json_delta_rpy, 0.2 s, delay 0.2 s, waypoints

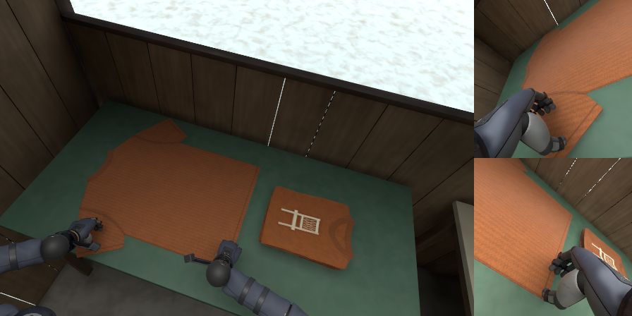R 505 -28 43, 0 0 -100, 99 16 0, 35, tips 15 22 124, 21 72 125, 4 72 125, -12 72 122, -28 74 109. L 346 419 44, 0 0 -100, -91 -41 0, 55, tips 15 -12 124, 21 -82 125, 4 -81 125, -12 -83 122, -27 -84 109. Base. Camera 208 -152 1078, 56 22 -80, 46 -89 7

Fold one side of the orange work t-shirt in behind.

{"right": {"position": {"x": -0.7, "y": 0.5, "z": -4.6}, "rotation": {"roll": 0.1, "pitch": -0.1, "yaw": 0.0}, "thumb": {"thumb_x": 0.1, "thumb_y": -0.3, "thumb_z": 0.0}, "index": {"index_x": 0.0, "index_y": -0.6, "index_z": 0.2}, "middle": {"middle_x": 0.0, "middle_y": -0.1, "middle_z": 0.0}, "ring": {"ring_x": 0.0, "ring_y": -0.1, "ring_z": 0.0}, "little": {"little_x": 0.1, "little_y": 0.3, "little_z": 0.1}}, "left": {"position": {"x": -5.7, "y": 1.7, "z": -6.2}, "rotation": {"roll": 0.0, "pitch": 0.0, "yaw": 0.3}, "thumb": {"thumb_x": 0.0, "thumb_y": 0.3, "thumb_z": 0.3}, "index": {"index_x": 0.0, "index_y": -0.2, "index_z": 0.0}, "middle": {"middle_x": 0.0, "middle_y": -0.2, "middle_z": 0.0}, "ring": {"ring_x": 0.0, "ring_y": 0.2, "ring_z": 0.0}, "little": {"little_x": 0.1, "little_y": 0.0, "little_z": 0.2}}}
